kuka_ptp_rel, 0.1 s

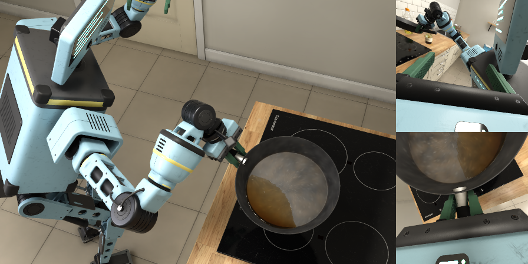R joints -12 99 77 106 -103 103 81, 465 -540 221, 44 -33 -83, -84 -49 -24, 25. L joints 104 13 -19 92 -52 85 -17, 417 42 366, -46 -88 -7, -88 46 12, 110. Torso joints 361. Camera 69 -1307 1438, 21 59 -78, 91 -40 -5

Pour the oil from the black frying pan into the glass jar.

R: PTP_REL {A1 2.02, A2 -3.79, A3 1.20, A4 0.46, A5 0.55, A6 0.40, A7 -2.20}
R: GRIP(0.2)
